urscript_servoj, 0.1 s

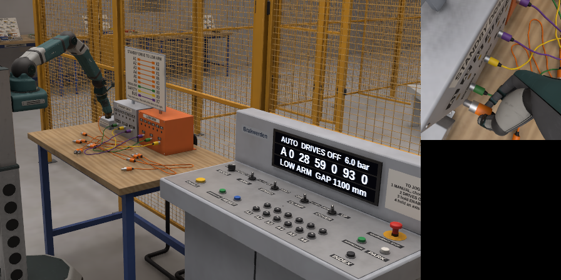R joints -25 65 77 22 129, 652 298 981, 32 67 -67, -4 -70 -71, 6, tips 15 31 124, 16 59 125, 7 45 63. Torso joints 867. Base. Camera -905 -2778 1824, 58 76 -28, 80 -60 2
servoj([-0.4413, 1.1401, 1.3507, 0.3836, 2.2585])
rq_move(239)
set_thumb([0.015, 0.031, 0.124])
set_index([0.016, 0.059, 0.125])
set_middle([0.007, 0.045, 0.063])
set_torso([0.867])
set_base([0.000, 0.000, 0.0000])

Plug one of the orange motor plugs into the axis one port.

servoj([-0.4410, 1.1394, 1.3534, 0.3796, 2.2564])
rq_move(255)
set_thumb([0.017, 0.041, 0.121])
set_index([0.018, 0.048, 0.121])
set_middle([0.007, 0.046, 0.062])
